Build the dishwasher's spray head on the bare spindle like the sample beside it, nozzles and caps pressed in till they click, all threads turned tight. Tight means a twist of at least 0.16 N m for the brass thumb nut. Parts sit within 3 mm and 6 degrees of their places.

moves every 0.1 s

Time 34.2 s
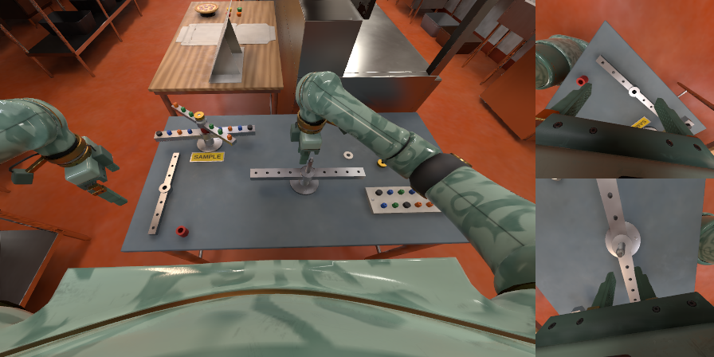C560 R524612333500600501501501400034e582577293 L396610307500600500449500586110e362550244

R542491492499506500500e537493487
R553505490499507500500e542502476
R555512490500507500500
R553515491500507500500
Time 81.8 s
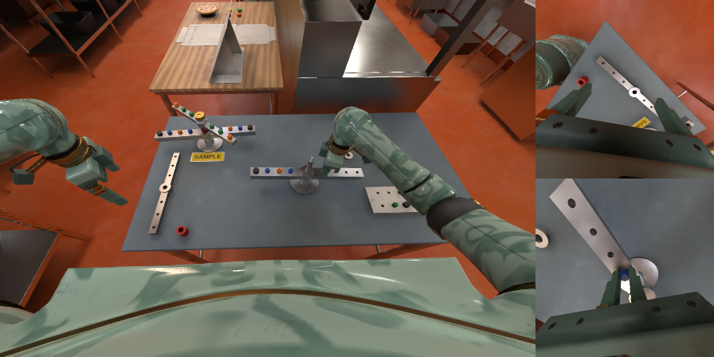C559 R547636334495600501467499406015e593589276 L396610307500600501449499586110e362550244

R501503499499500496500
R501501499500500496500
R501498499500500497514
hold
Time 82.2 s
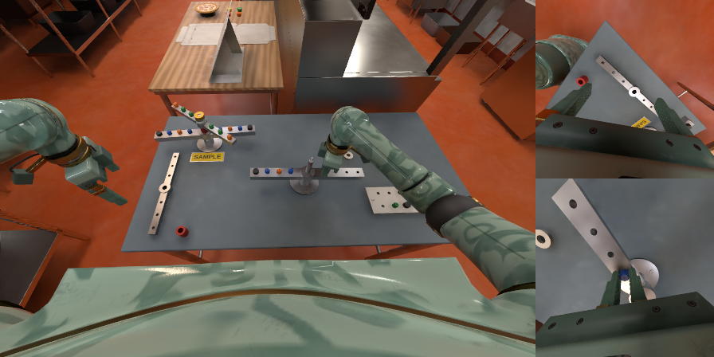C560 R547635333499600500467500406018e592588276 L396610307500600500449500586110e362550244

hold
hold
hold
hold
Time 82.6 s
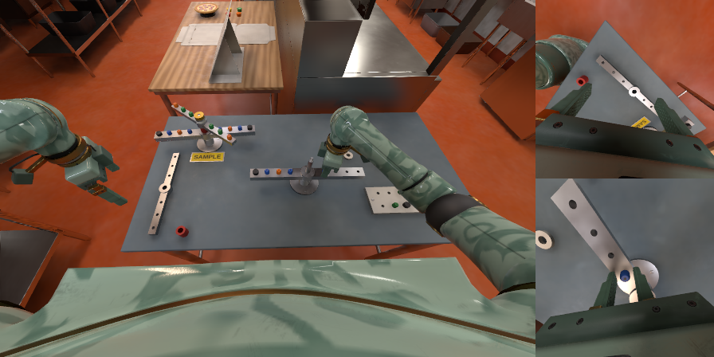C560 R547635333500600500467500406030e592588276 L396609307500600500449499586110e362550244

R500499500
hold
hold
R500490500
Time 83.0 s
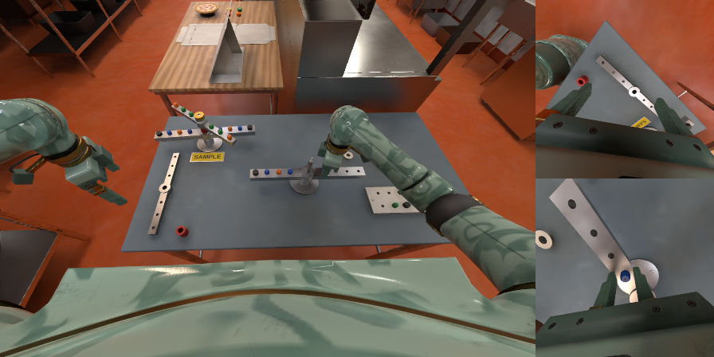C560 R547635333500600500467500406030e592588277 L396610307500600500449500586110e362550244

R503481499
R518479497e515491498
R535483495e525491490
R547493493e530492482
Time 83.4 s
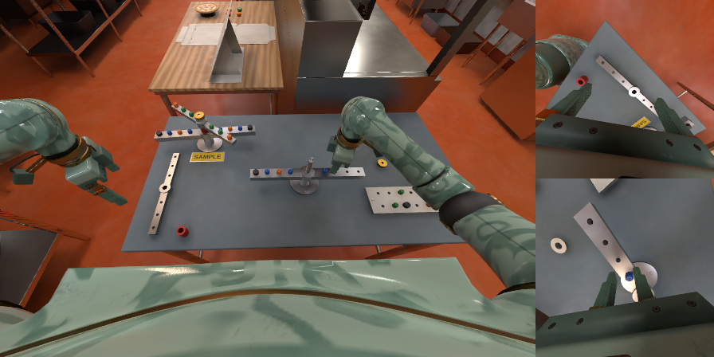C560 R554627332500600500467500406030e598585275 L396610307500600500449500586110e362550244

R552501492e530493477
R553506492e527494475
R552508492e524494475
R553509492500500499500e521493476
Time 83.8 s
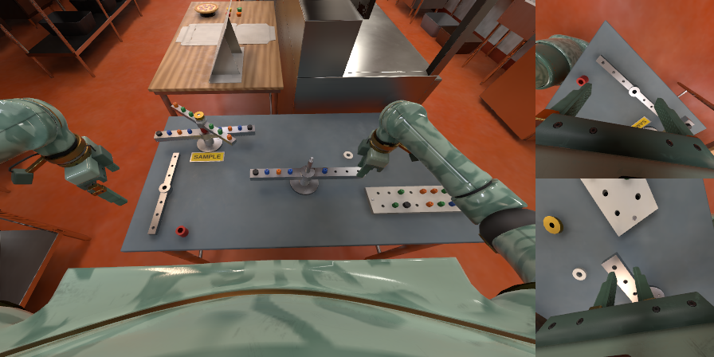C560 R577629329499600500467500406030e610582265 L396609307500600500449500586110e361549244

R553509492e519492477
R552510493e517493479
R552511493e514493481
R552511492e512493483
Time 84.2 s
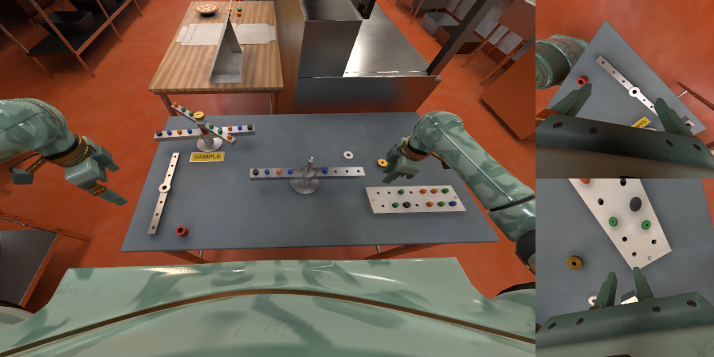C560 R599634326499600500467500406030e617578256 L396609307500600500449500586110e361549244

R552511492
R551511492
R551511493
R548511493500499499500
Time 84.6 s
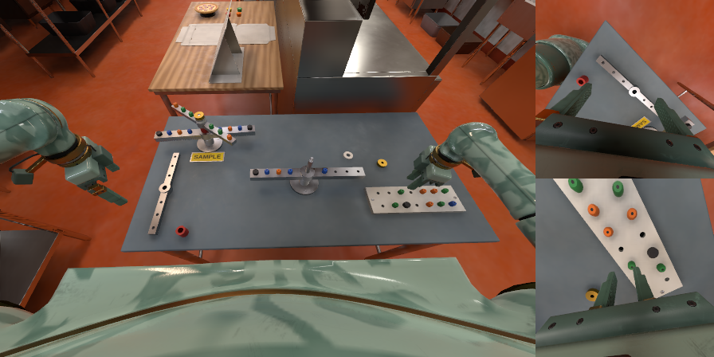C560 R622639323499600500467500406030e621576251 L396609307500600500449500586110e361550244

R543510494
R532507495
R520505497
R509502499
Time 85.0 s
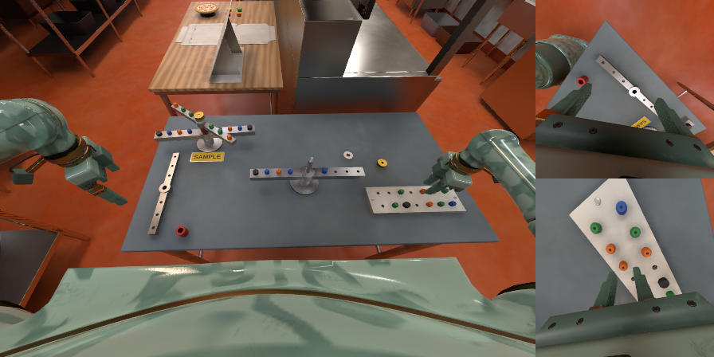C560 R636643320500600500468500405030e622575251 L396609307500600500449499586110e361550244

hold
hold
hold
hold
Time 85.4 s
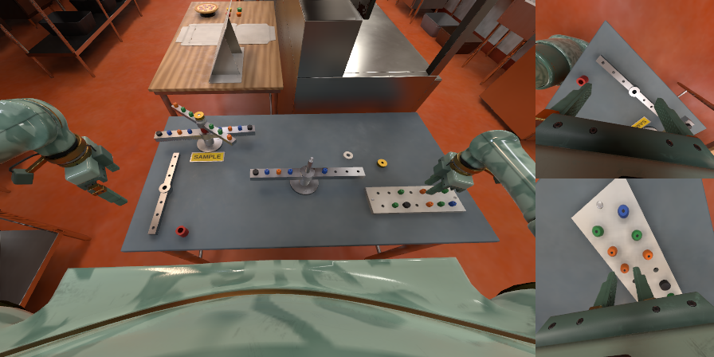C560 R637643320500600500468500405030e622575251 L396609307500600500449499586110e361550244

R500506500
R500513500
R499516500
R499514500
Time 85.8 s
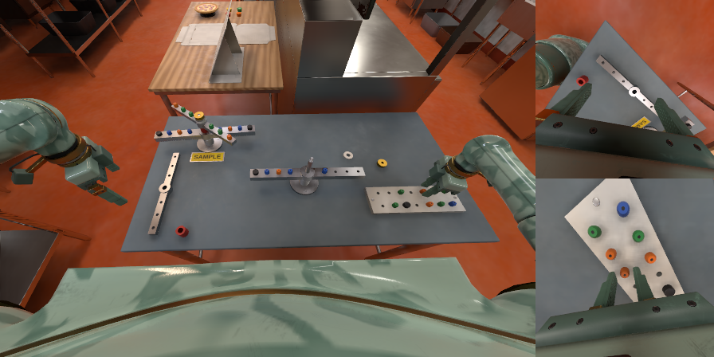C560 R637648320500600500468500405030e620577252 L396609307500600500449500586110e361550244

R500508500
hold
hold
R499500500500500500470
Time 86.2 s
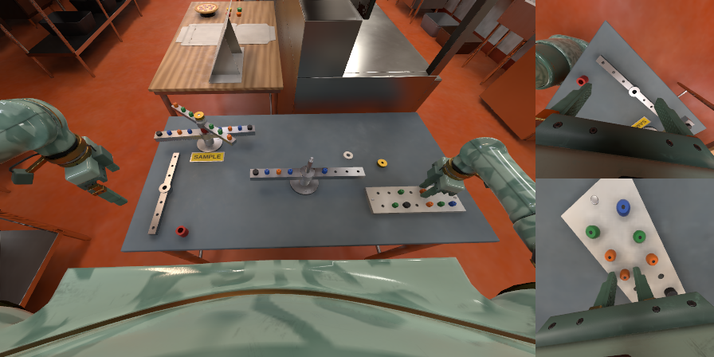C560 R637649321500600500468500405030e619578252 L396609307500600500449499586110e361550244

hold
hold
hold
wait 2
R500489500
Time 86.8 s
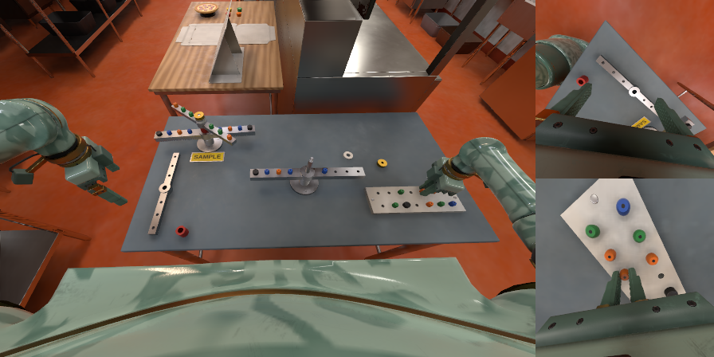C560 R636649321500600500468500405015e619578252 L396609307500600500449500586110e361550244

R498478500
R485471502
R468469504500500501500
R456474507e501498501
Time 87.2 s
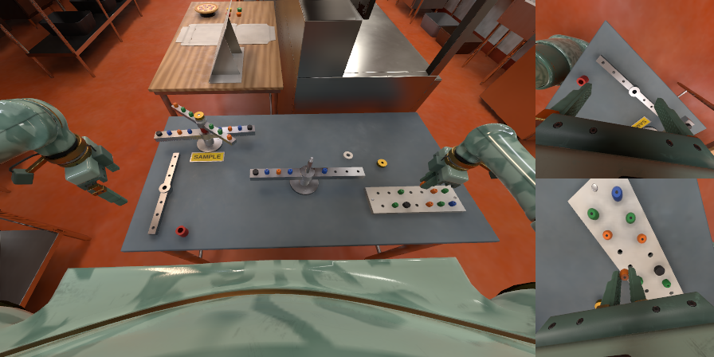C560 R628637322500600500467500405015e623573250 L396609307500600500449499586110e361550244

R450483508500500502500e496504506
R447489508e493507510
R446491508500500502500e490508513
R445492509
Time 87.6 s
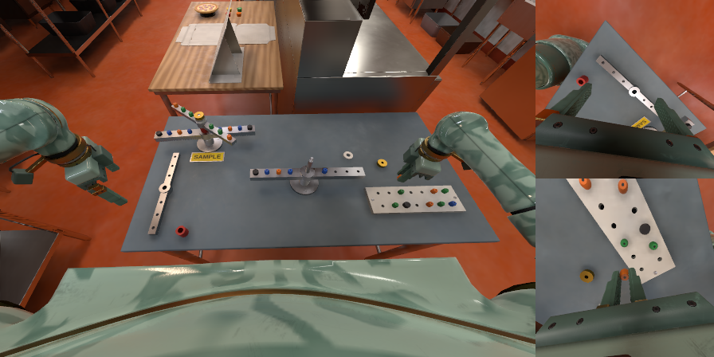C560 R605632326498600500468500405015e620576253 L396609307500600500449499586110e361550244

R445494509500500502500
R446496509
R445496509
R446497508500500502500
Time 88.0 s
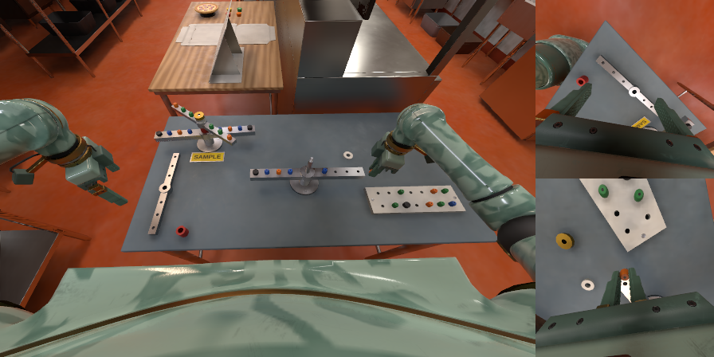C560 R581630330497600500468499405015e613580262 L396610307500600500449500586110e362550244

R446497508e475512522
R448498508e473512522
R453498507500500501500e475509520
R467499505
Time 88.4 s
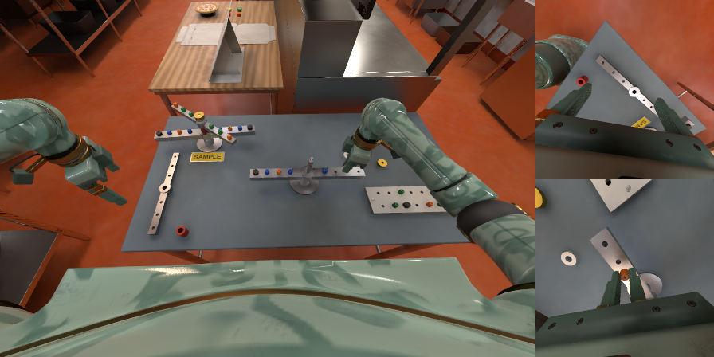C560 R560629333496600500468499405015e603584271 L396610307500600500449500586110e362550244

R479500503
R491500501
hold
R500499500
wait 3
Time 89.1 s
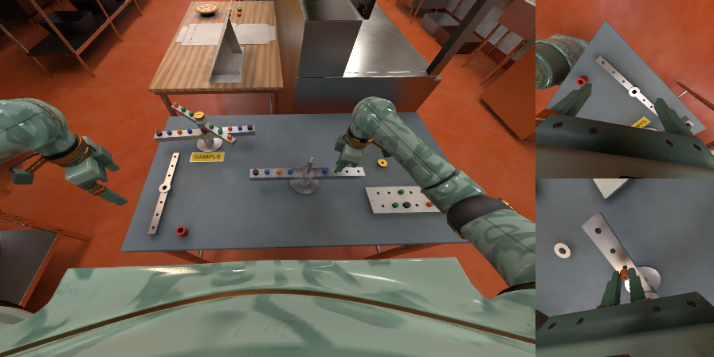C560 R557629334495600500468499405015e599585274 L396609307500600500449500586110e362550244

hold
R500503499
R499506499
R499509500
R500512500
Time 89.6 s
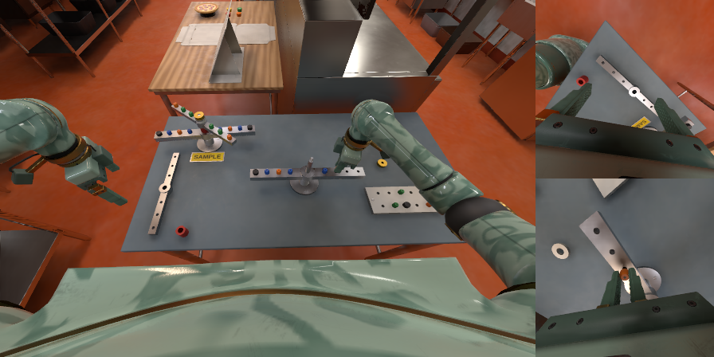C560 R557631334495600500468499405015e599586273 L396609307500600500449500586110e362550244

R500513500
R500513499
R500513499
R500516499
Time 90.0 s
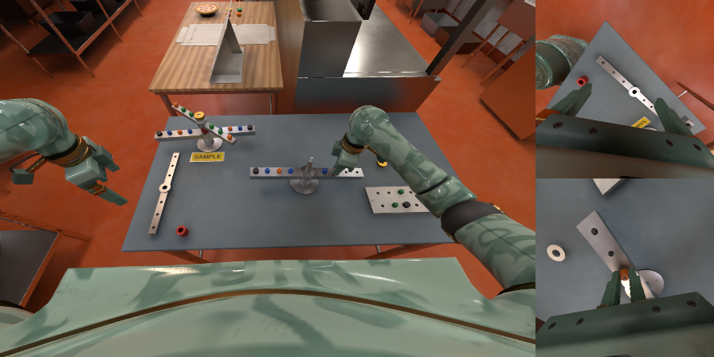C559 R557635334495600501468499405015e598588273 L396609307500600501449499586110e362550244

R500514499
hold
hold
R500507499499500498500
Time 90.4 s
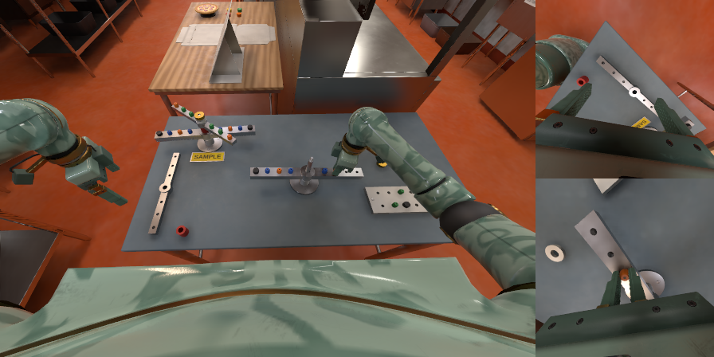C559 R557636335495600500468499405015e597588273 L396610307500600500449499586110e362550244

R500503499499500497500
R500500499500500497500
R500497499500500497515
R500497499
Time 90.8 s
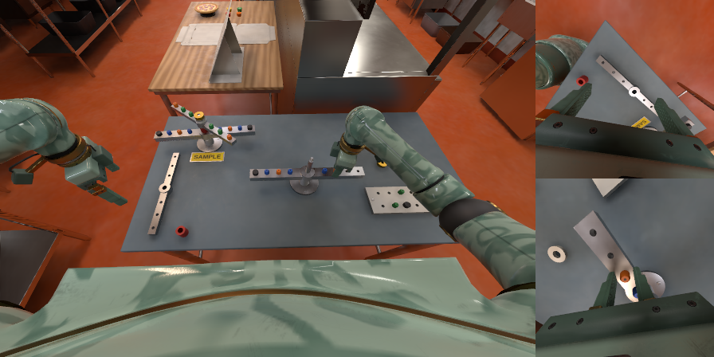C560 R556635334500600500467500405030e597587273 L396609307500600500449500586110e361550244

hold
hold
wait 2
R500489499e500499501
R503480499
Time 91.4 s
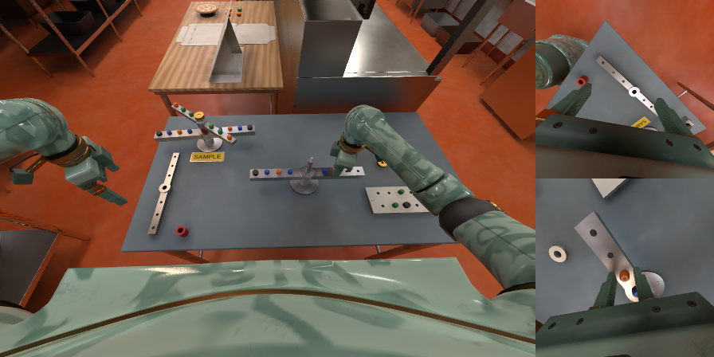C560 R556634334500600500467500405030e597587274 L396609307500600500449500586110e362549244

R518479495
R535483491
R547491488
R551500487
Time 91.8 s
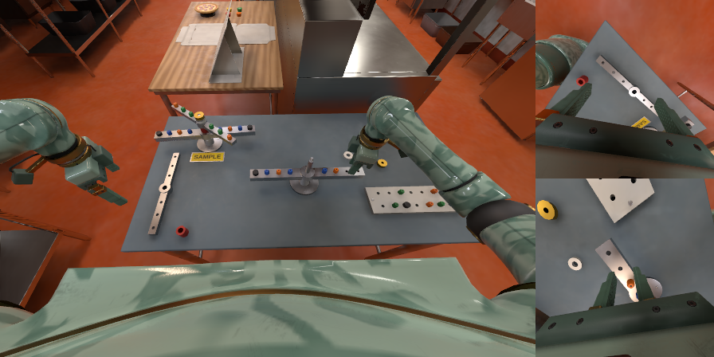C560 R569627330500600500467500405030e607582269 L396609307500600500449500586110e361550244

R552504487e525493472
R552506487e522493471
R552508487e520491473
R554508487500500499500e519489474
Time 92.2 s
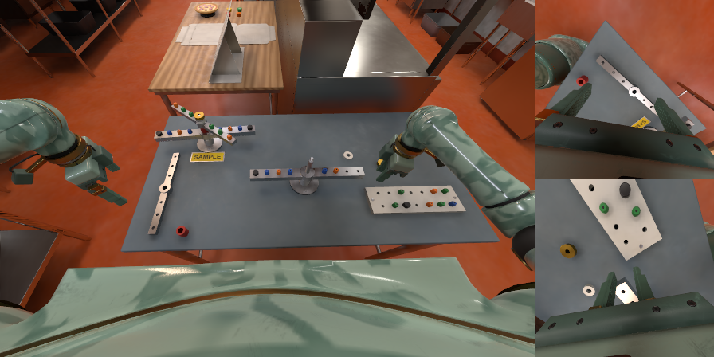C560 R592630325499600500467500405030e617578257 L396610307500600500449500586110e362550244

R553508487e517489476
R551508487e514490479
R552509487
R552510487
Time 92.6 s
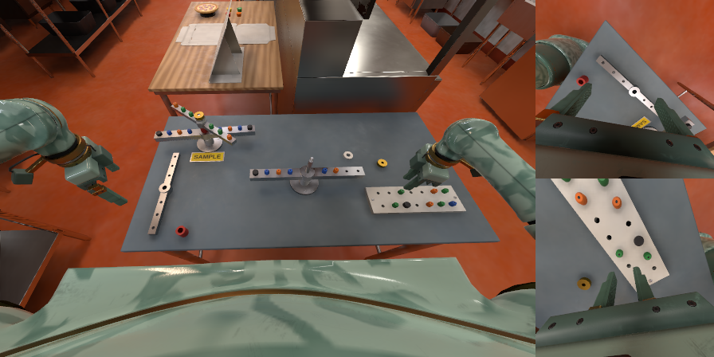C560 R614633319499600500467500406030e623573247 L396609307500600500449500586110e361549244

R552510487
R551510487
R551510487
R551510487e500501497
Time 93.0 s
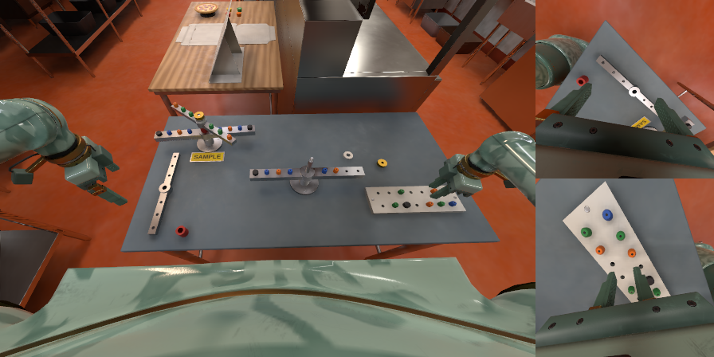C560 R637638314499600500467500406030e626570243 L396609307500600500449499586110e361549244

R549510488
R543510489
R531506492
R519504495
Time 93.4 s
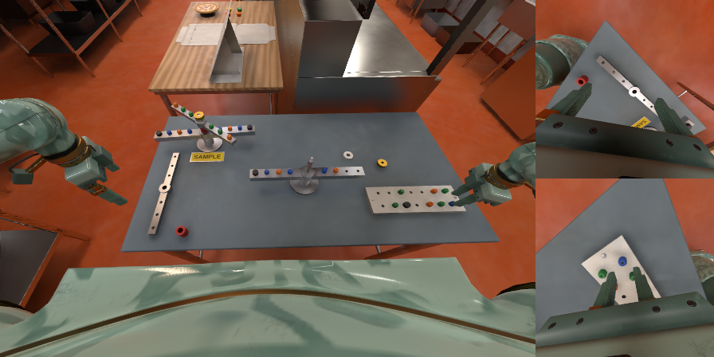C560 R655642309499600500467500406030e625571245 L396609307500600500449499586110e361549244

R508502498
hold
R500500500
hold
hold
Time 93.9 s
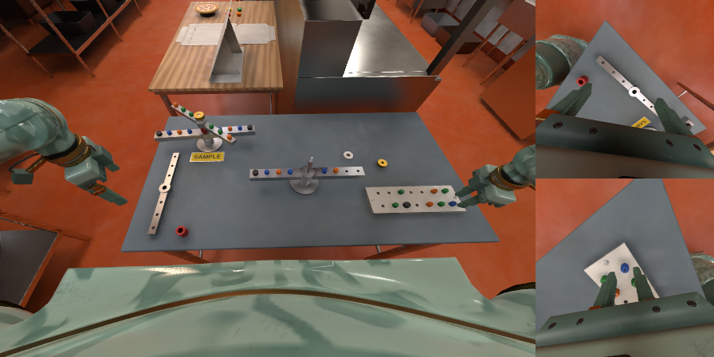C560 R657643308500600500467500406030e625571245 L396609307500600500449499586110e361549244

R500504500
R500508500
R500511500
R500512500
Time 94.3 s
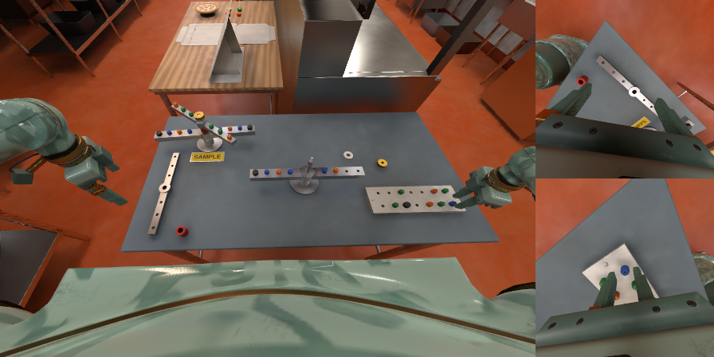C560 R657646308500600500467500406030e624573246 L396609307500600500449499586110e361549244

R500512499
R500509500
R500505500
hold
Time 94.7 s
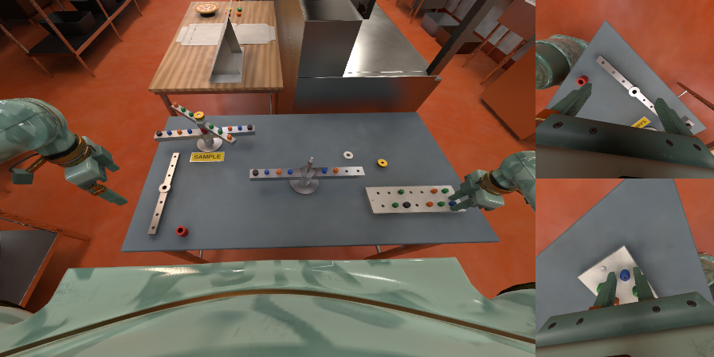C560 R657650308500600500467500406030e623574248 L396609307500600500449499586110e361549244

hold
R500499499500500500470
hold
hold
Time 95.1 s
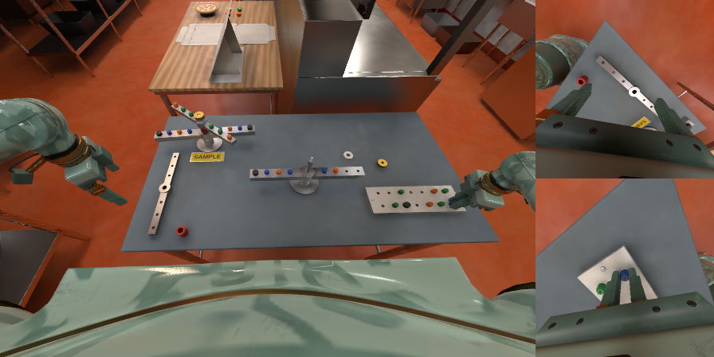C560 R657650308500600500467500406015e623574248 L396609307500600500449500586110e361549244

hold
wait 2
R499489500
R497479501
R482474505
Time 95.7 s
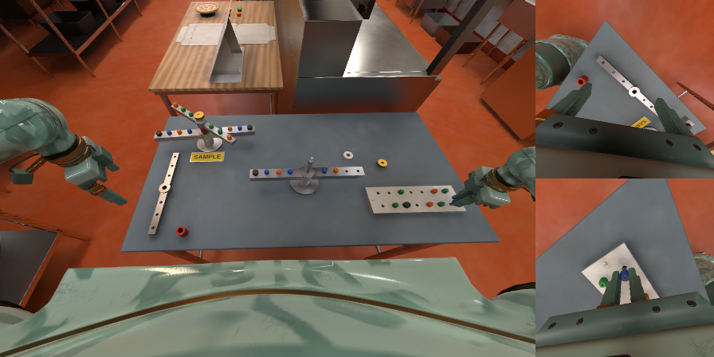C560 R656644309500600500467500406015e624572246 L396609307500600500449500586110e361549244

R465474510500500501500
R454478512
R449484513500500502500
R447489514
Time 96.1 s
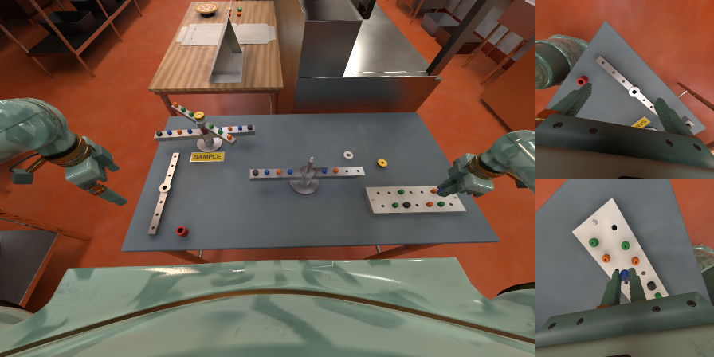C560 R636635314500600500467500406015e627569243 L396609307500600500449500586110e362550244

R446491515500500502500
R447492515e492510513
R447492515e489512515
R446493515500500502500e488512518
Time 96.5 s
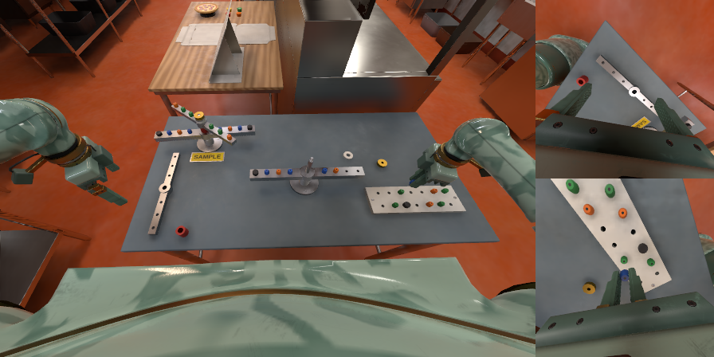C560 R613632321498600500467500406015e624573248 L396609307500600500449499586110e361550244

R447493514e487512520
R448494514
R447495515500500501500
R447495515
